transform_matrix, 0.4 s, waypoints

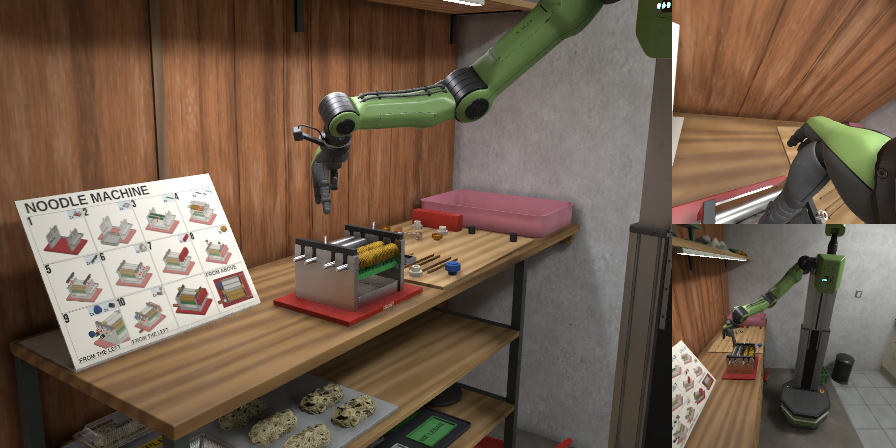R 414 -587 202, 1 0 -100, -52 -85 -1, 72, tips 15 -12 123, 15 105 124, 6 44 74, -10 41 66. Base. Camera 1321 474 469, -65 -73 -22, -75 67 0
matrix: 0.855 -0.519 0.010 0.414 -0.519 -0.855 0.001 -0.587 0.008 -0.006 -1.000 0.202; gripper: 0.072; thumb: 0.015 -0.012 0.123; index: 0.015 0.105 0.124; middle: 0.006 0.044 0.074; ring: -0.010 0.041 0.066
base: 0.000 0.000 0.000

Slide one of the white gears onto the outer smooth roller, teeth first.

matrix: 0.855 -0.519 0.007 0.418 -0.519 -0.855 -0.001 -0.584 0.006 -0.003 -1.000 0.202; thumb: 0.015 -0.013 0.123; index: 0.015 0.106 0.124; middle: 0.006 0.043 0.074; ring: -0.010 0.040 0.065
base: -0.011 0.000 -0.032
